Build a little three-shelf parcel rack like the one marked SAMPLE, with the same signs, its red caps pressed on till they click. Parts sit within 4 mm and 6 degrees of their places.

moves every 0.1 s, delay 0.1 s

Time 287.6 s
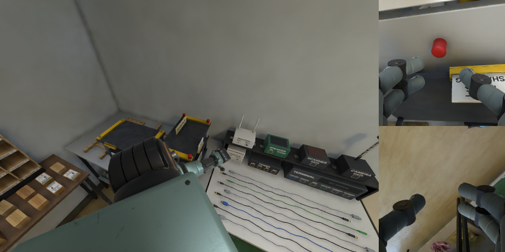C541 R574686179515598491477512597036t500473645i512526647m488526647e498620141 L530707383471591529439505421038t500528646i512473647m488473647e488626320 E565540

L500498499
hold
hold
hold
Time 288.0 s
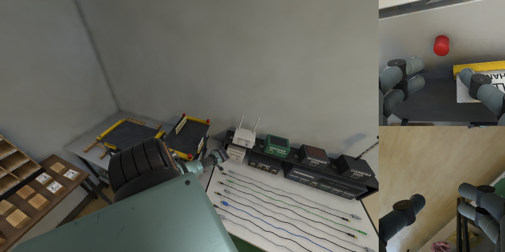C541 R574686179515599491477512597036t500473645i512526647m488526647e498620142 L530707384472591529438505422038t500528646i512473647m488473647e488626320 E565540

L500499499
L501499499
hold
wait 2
L499506499
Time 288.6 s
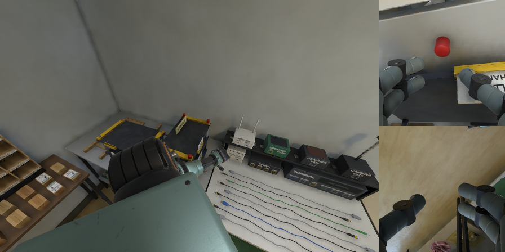C540 R574686179515599491478512597036t500473645i512526647m488526647e498620142 L531707384471591529438505422038t500528646i512473647m488473647e489626321 E565540

L499514499501500500500
L499519499
L499520499
L500517500
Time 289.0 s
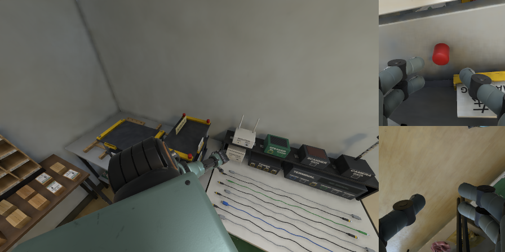C541 R574686179515599491478512597036t500473645i512526647m488526647e498620142 L530713384471591529438506422038t500528646i512473647m488473647e493626320 E565540

L499514499
L500507499
L499502499
hold
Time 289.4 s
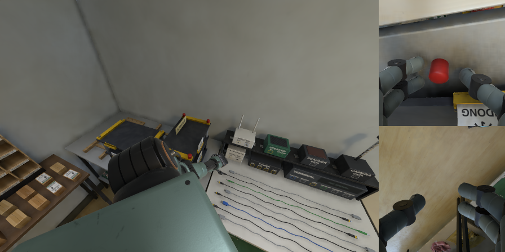C540 R573686179515599491477512597036t500473645i512526647m488526647e498620142 L531718384471591530438506422038t500528646i512474647m488473647e496625320 E565540

Lt500495500i500504500m500504500
Lt500487500i500512500m500512500
hold
Lt500495498i500505499m500504499
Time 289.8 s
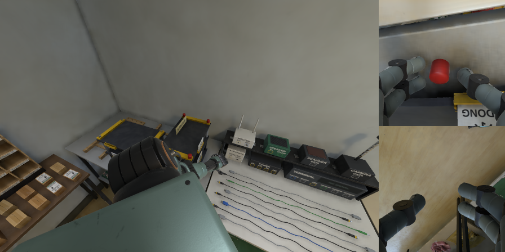C540 R574686179515599491477512597036t500473645i512526647m488526647e498620142 L531718384472591530438507422025t500521646i512478647m488479647e496625320 E565540

Lt500482492i500516495m500514495
Lt500474487i500522491m500520492
Lt500469482i500526488m500526488
Lt500472484i500524489m500524489
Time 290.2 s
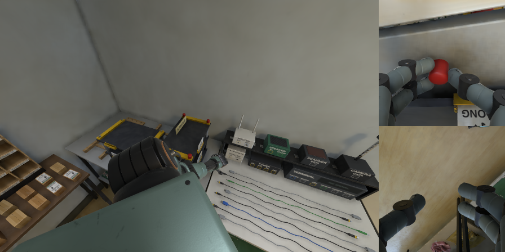C540 R574686179515599491478512597036t500473645i512526647m488526647e498620142 L531719384472591530438506422011t500513644i512485645m488485645e496625320 E565540

Lt500472483i500525489m500526488
Lt500476487i500521491m500522491
Lt500482491i500516494m500517493
L499497500t500480490i500518493m500518492
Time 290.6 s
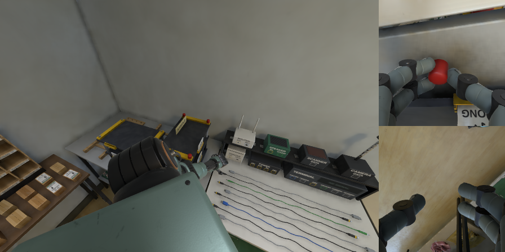C540 R574686179515599491478512597036t500473645i512526647m488526647e498620142 L531719384472591530438506422010t500513643i512485645m488485646e496625320 E565540

L499486500t500485493i500514495m500515494
L500473498m500514494
L504462488500502501500t500485493i500513495
L509456478501505501500t500483492i500515495m500515494
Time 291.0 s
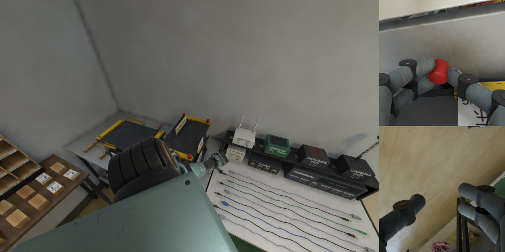C541 R573686179515599491477512597036t500473645i512526647m488526647e498620141 L531711383471591530438506422011t500513644i512485646m488485646e489627319 E565540

L511449473501507500500t500481491i500516494m500517493
L511443475501508499500t500479489i500518493m500518492
L510437482502508498500t500480490i500517493
L509436491502508497500i500516493m500517493
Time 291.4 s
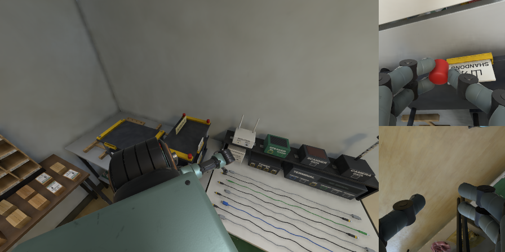C540 R574686179515599491477512597036t500473645i512526647m488526647e498620142 L536690374476591534430508429011t500513644i512485646m488485646e480629315 E565540

L509434499502509497500t500481491
L510436504502509497500
L513438511502509496500
L516437517503509496500t500482491i500515494m500516494
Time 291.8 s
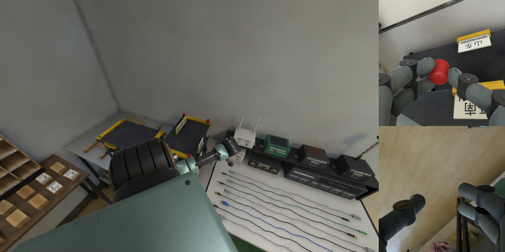C540 R574686179515599491478512597036t500473645i512526647m488526647e498620142 L540663373485591540422514439011t500513644i512485646m488485646e477625323 E565540

L517442522503508496500
L517445526503508496500t500487495i500510496m500511496
L517447528503508496500t500489495m500510496
L516451527504507496500i500509497
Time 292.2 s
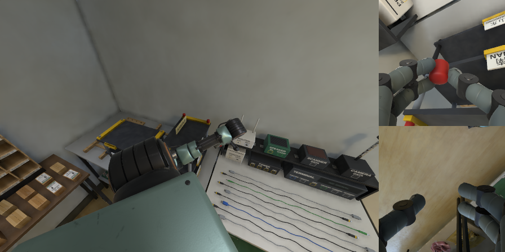C541 R574686179515599491478512597036t500473645i512526647m488526647e498620142 L548639384496589545416521450011t500514644i512485646m488485646e481616336 E565540

L512460521503505497500
L507472513502504498500
L502485505
hold
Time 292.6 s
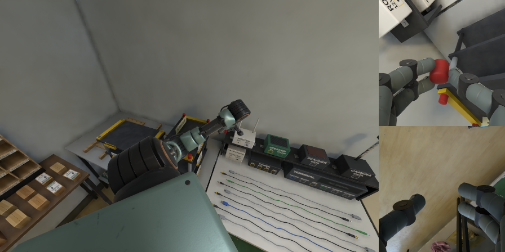C541 R573686179515599491477512597036t500473645i512526647m488526647e498620142 L552624392502588548414526457012t500514644i512485646m488485646e484610342 E565540

hold
hold
hold
hold
B497501501
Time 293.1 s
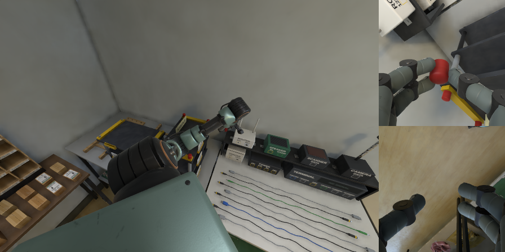C541 R574686179515599491477512597036t500473645i512526647m488526647e498620142 L552624392502588548414526457012t500514644i512485646m488485646e485610342 E565540

B489503505
B476507510
B462511516
B451514520
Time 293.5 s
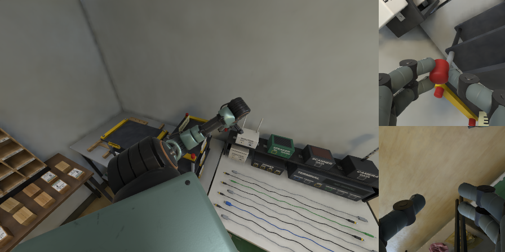C541 R571686178514599491477512597036t500473645i512526647m488526647e494619141 L551624391502588548414525457012t500514644i512485646m488485646e480610342 E565540

L491497499 B444515524
B440516526
B437517527
B439516526
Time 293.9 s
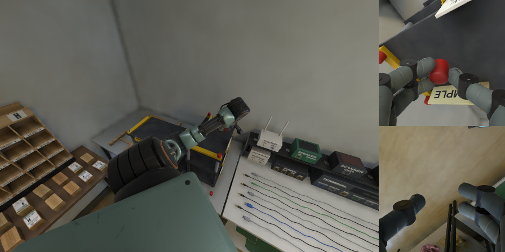C541 R574686179515598491478512597036t500473645i512526647m488526647e499620141 L553624392503588548414526457012t500514644i512485646m488485646e485610342 E565540

B442515525
B448514523
B458512518
B469509514
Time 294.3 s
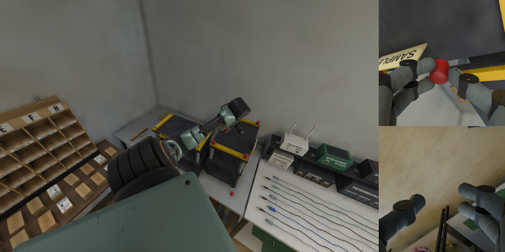C540 R574686179515598491478512597036t500473645i512526647m488526647e500620142 L553624392503588548414527457012t500514644i512485646m488485646e486610342 E565540

B482505508
hold
hold
hold
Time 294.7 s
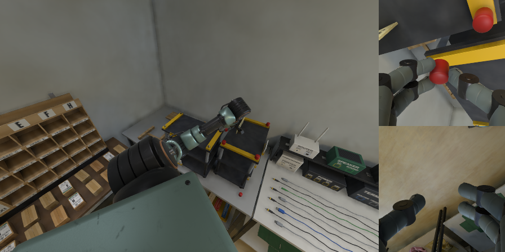C540 R574686179515598491478512597036t500473645i512526647m488526647e500620142 L553624392503588548414526457012t500514644i512485646m488485646e486611342 E565540

hold
hold
hold
hold
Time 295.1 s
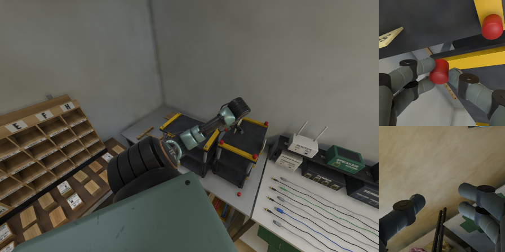C541 R573686179515598491478512597036t500473645i512526647m488526647e498620141 L552624392502588548414526457012t500514644i512485646m488485646e484610342 E565540

hold
hold
hold
L499504510498500503500
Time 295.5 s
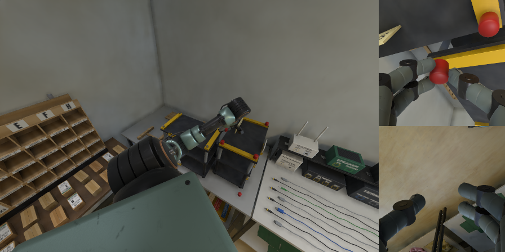C541 R573686179515599491477512597036t500473645i512526647m488526647e498620142 L552624392502588548414526457012t500514644i512485646m488485646e484610342 E565540

L496508522497500506500
L496513535495500509500
L497517542494501510500
L498515535495501509500t500487495
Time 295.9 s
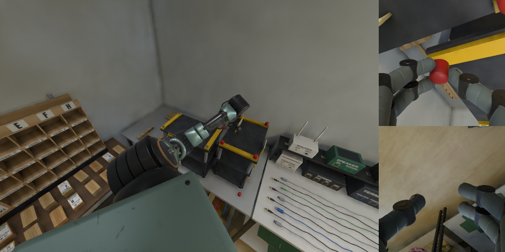C541 R574686179515598491478512597036t500473645i512526647m488526647e499620142 L552630405492591542411513456012t500514644i512485646m488485646e493607344 E565540

L498510525497501507500t500485494i500511496m500512496
L498504511t500484492i500512495m500513494
L498499502500500501500t500485493i500511496m500512495
Lt500490495i500508497m500509496
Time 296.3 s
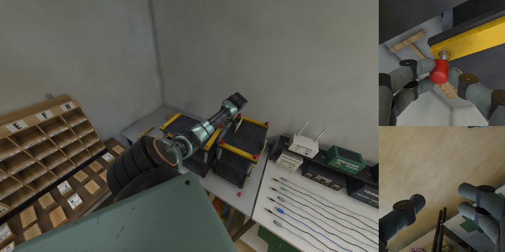C541 R573686179515599491477512597036t500473645i512526647m488526647e498620141 L550633412486591538410505456011t500514644i512485646m488485646e497605344 E565540

Lt500490496m500509497
hold
Lt500488495i500509497m500510497
L500501499500500499500
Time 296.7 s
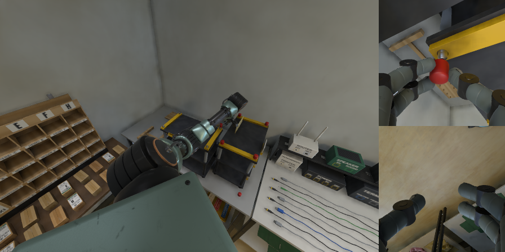C541 R573686179515598491477512597036t500473645i512526647m488526647e498620141 L551633412486591538410505456012t500514645i512485646m488485646e498605344 E565540

L499503499499500497500
L498505499498500497500
L498506499
L499507499
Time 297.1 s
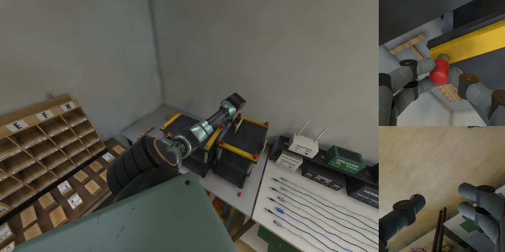C541 R573686179515598491478512597036t500473645i512526647m488526647e498620141 L551635412489592537411507456012t500514645i512485646m488485646e496605345 E565540

L500507499t500489495i500507497m500509496
L500505499
hold
Lt500488495i500509497m500510496
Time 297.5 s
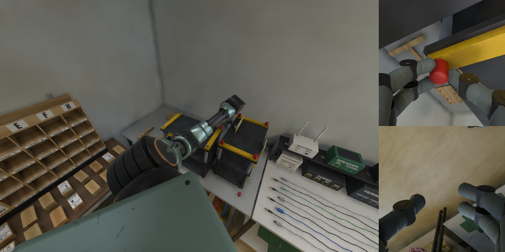C541 R574686179515599491477512597036t500473645i512526647m488526647e498620142 L551637412489592537411507456012t500514644i512485646m488485646e496606344 E565540

Lt500484493i500512496m500513495
Lt500481490i500515494m500516493
Lt500490496i500507497m500508497
Lt500501500i500499500m500500501
Lt500502500i500498500m500498500
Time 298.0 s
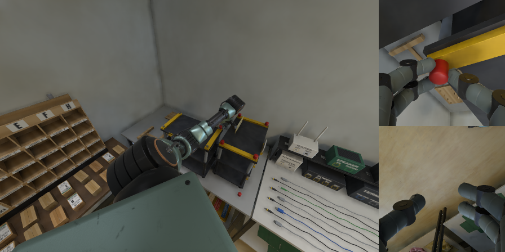C541 R574686179515598491478512597036t500473645i512526647m488526647e498620142 L551637412489592537411507456012t500514644i512485646m488485646e496606344 E565540

Lt500503500i500497500m500497500
Lt500503500i500496500m500496499
Lt500508500i500492500m500492500
Lt500510501
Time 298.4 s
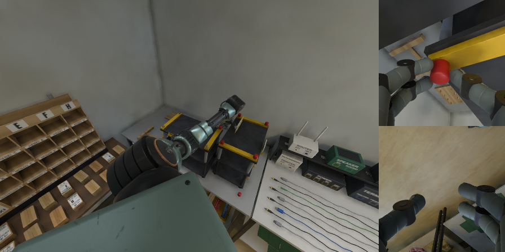C541 R574686179515599491478512597036t500473645i512526647m488526647e498620142 L551638412489592537411507456019t500518644i512481646m488482646e496606344 E565540

Lt500507501m500495501
hold
hold
L499499499497500498500
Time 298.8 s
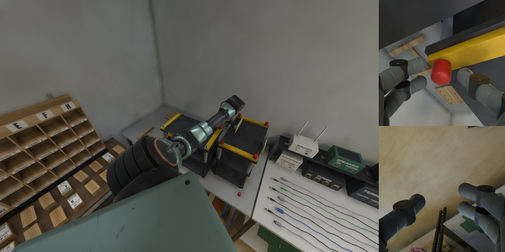C541 R573686179515598491478512597036t500473645i512526647m488526647e498620141 L551638412489592537411507456033t500526645i512475646m488476647e496606344 E565540

L498498500491501496500
L498497502485501493500
L498497502481501491500
L498497502481501491500
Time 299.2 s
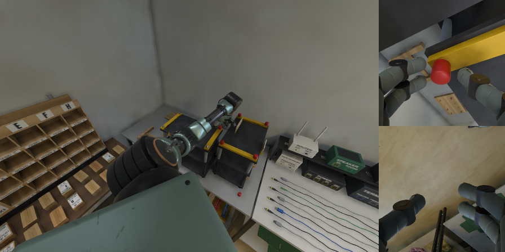C541 R573686179515599491477512597036t500473645i512526647m488526647e498620142 L550637412496597522411507456034t500526645i512475646m488475647e495600349 E565540

L498497501485501492500
L499498500491501495500t500495500i500504501m500505500
L499498499496501498500
Lt500495500i500504500m500505500
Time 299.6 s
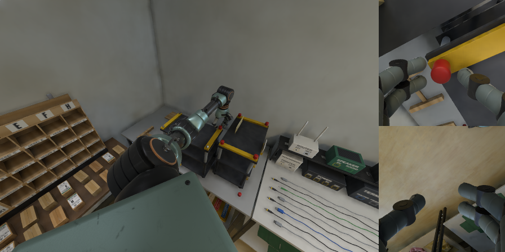C541 R573686179515598491477512597036t500473645i512526647m488526647e498620141 L550637412506600503411507456030t500524645i512476647m488477647e496595352 E565540

L499499498500500500500t500495500i500506500m500505500
Lt500495500i500506500m500505500
Lt500495500i500505500m500505500
Lt500495500i500506500m500505500
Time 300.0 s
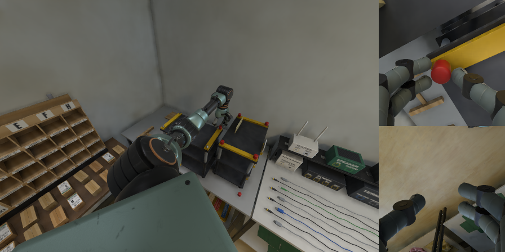C541 R573686179515598491477512597036t500473645i512526647m488526647e498620141 L550637412506600503411506456018t500518645i512483647m488483647e496595352 E565540

Lt500501500i500506500m500505500
Lt500501500i500501500m500505500
Li500500499m500506500
Lt500498499i500503499m500501499
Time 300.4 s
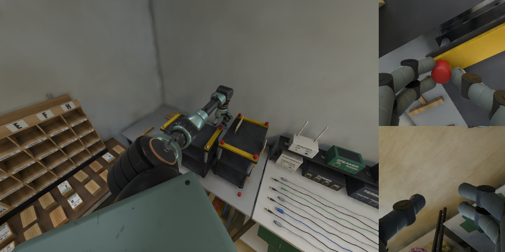C541 R573686179515598491478512597036t500473645i512526647m488526647e498620141 L550637413506600503411506456015t500519646i512485647m488488647e496595352 E565540

Lt500483493i500515495m500511495
Lt500471485i500524490m500520489
Lt500470484i500524489m500522489
Li500524488
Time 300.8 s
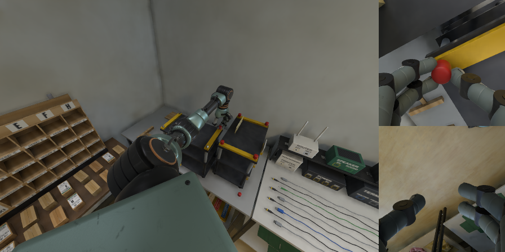C541 R573686179515598491478512597036t500473645i512526647m488526647e498620141 L550637412506600503411506456010t500516645i512487647m488490646e496595352 E565540

Li500525487
Lt500471484i500526487m500522489
Lt500470483
Lt500470482i500527486m500523488
Lt500469482
Lt500468481i500528485m500524487
